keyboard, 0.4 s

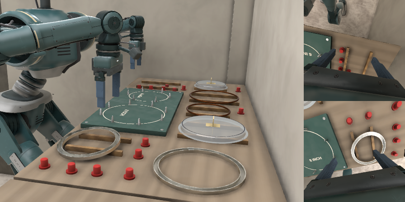R -115 240 877, 0 100 0, -22 0 -98, 110. L -72 261 1590, 0 100 0, 22 0 98, 110. Base. Camera 372, 1 27 96, 100 -3 0

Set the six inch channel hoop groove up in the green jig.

B 11 7 1.0
